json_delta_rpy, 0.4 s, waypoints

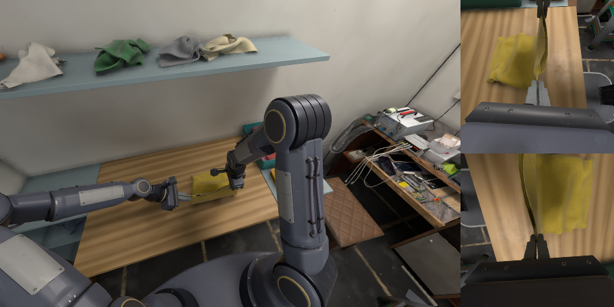R 449 -144 900, 13 7 -99, 99 2 13, 3. L 447 59 895, 10 -62 -77, -99 -1 -13, 2. Base. Camera 50 -21 1570, 65 -19 -73, -28 -96 0

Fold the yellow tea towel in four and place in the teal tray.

{"right": {"position": {"x": 34.3, "y": -1.9, "z": 52.0}, "rotation": {"roll": 1.5, "pitch": -3.8, "yaw": 0.0}, "grip": 0.05}, "left": {"position": {"x": 34.8, "y": -2.7, "z": 51.9}, "rotation": {"roll": -0.5, "pitch": -3.8, "yaw": 0.1}}, "base": {"forward": 0.1, "left": 0.0, "turn_left": 0.0}}
